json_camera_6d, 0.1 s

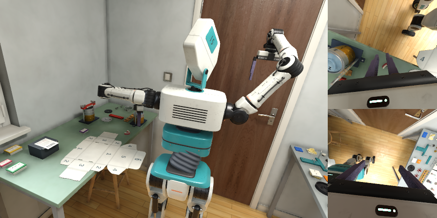R 606 -180 1135, -9 92 38, 97 17 -19, 128. L -203 118 1488, -9 92 38, 18 39 -90, 26. Base. Camera 1566, 9 -92 -38
{"right": {"position": [0.606, -0.180, 1.135], "rotation": [0.244, -0.346, 0.906, 0.966, 0.172, -0.195], "gripper": 0.128}, "left": {"position": [-0.203, 0.118, 1.488], "rotation": [0.978, 0.016, 0.206, 0.183, 0.387, -0.904], "gripper": 0.026}, "base": [0.000, 0.000, 0.000]}

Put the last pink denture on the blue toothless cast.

{"right": {"position": [0.605, -0.180, 1.135], "rotation": [0.244, -0.346, 0.906, 0.966, 0.171, -0.195], "gripper": 0.128}, "left": {"position": [-0.243, 0.140, 1.471], "rotation": [0.994, 0.105, -0.030, -0.067, 0.371, -0.926], "gripper": 0.026}, "base": [0.000, 0.000, 0.000]}
